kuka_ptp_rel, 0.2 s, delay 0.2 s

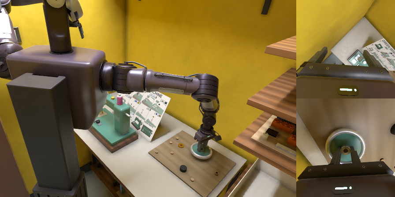R joints 72 94 -114 79 -49 9 -139, 269 -629 53, 0 1 -100, -60 80 0, 28. L joints 147 27 -129 80 -74 33 137, 601 212 554, 39 -1 -92, -1 -100 0, 110. Torso joints 808. Base. Camera -601 -372 822, 87 7 -48, 11 -99 6

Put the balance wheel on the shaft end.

R: PTP_REL {A1 -21.04, A2 5.97, A3 14.28, A4 5.52, A5 10.87, A6 3.82, A7 5.69}
R: GRIP(0.5)
L: PTP_REL {A1 -0.22, A2 0.08, A3 -0.10, A4 -0.08, A5 0.18, A6 -0.09, A7 -0.06}
SET_torso({t1 1.0})
SET_base({forward 0.1, left 0.0, turn_left -0.05})
